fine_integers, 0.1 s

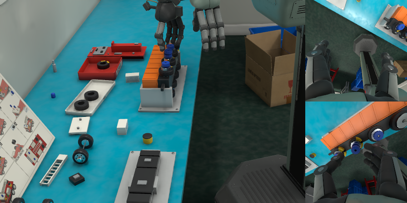R 455 -36 198, 0 0 -100, -73 -68 0, 50, tips 0 -40 145, 23 28 147, 0 28 146, -23 27 146. L 421 244 318, 0 0 -100, 0 -100 0, 126, tips 0 76 145, 23 -74 147, 0 -74 147, -23 -74 147. Base. Camera 826 1428 808, -17 -86 -49, -97 24 -7
45493,-3554,19753,-28822,12466,-25,5023,0,-4029,14509,2303,2775,14661,0,2765,14642,-2303,2692,14637,42065,24376,31770,31409,13,-28,12610,0,7573,14487,2303,-7406,14654,0,-7407,14654,-2303,-7407,14654,0,0,0

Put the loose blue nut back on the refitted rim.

45483,-3641,19763,-28780,12494,-37,3768,0,-2879,14509,2303,2512,14662,0,2505,14642,-2303,2551,14640,42054,24343,31792,31418,13,-8,12610,0,7573,14487,2303,-7406,14654,0,-7406,14654,-2303,-7407,14654,7,-3,2
